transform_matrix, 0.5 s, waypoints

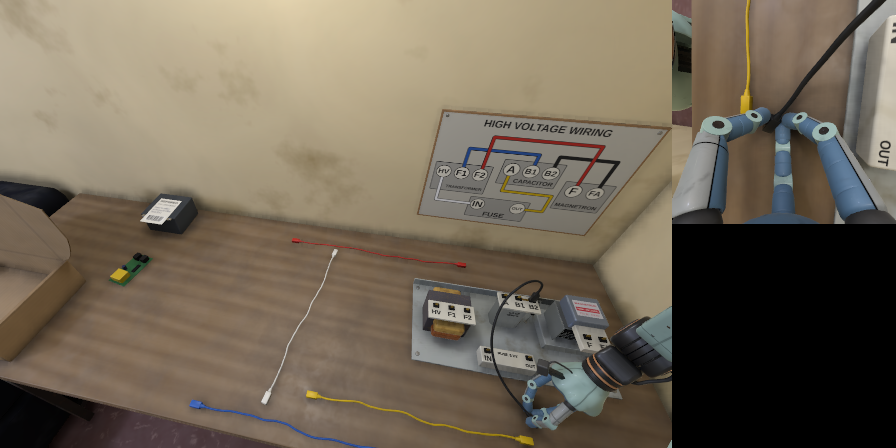R 268 -186 15, -17 44 -88, 76 -51 -40, 10, tips 0 -26 147, 8 2 148, -5 1 147. Base. Head 3 44. Camera 53 215 744, 72 4 -70, 5 -100 0
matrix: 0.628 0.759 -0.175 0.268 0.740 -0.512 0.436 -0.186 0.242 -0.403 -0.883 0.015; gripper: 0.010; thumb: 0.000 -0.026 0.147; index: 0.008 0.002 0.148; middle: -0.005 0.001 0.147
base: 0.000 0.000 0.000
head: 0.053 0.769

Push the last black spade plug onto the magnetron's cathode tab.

matrix: 0.628 0.758 -0.176 0.267 0.740 -0.511 0.437 -0.186 0.241 -0.404 -0.882 0.013; gripper: 0.050; thumb: 0.000 0.013 0.121; index: -0.037 -0.022 0.093; middle: 0.038 -0.022 0.094
head: 0.055 0.771
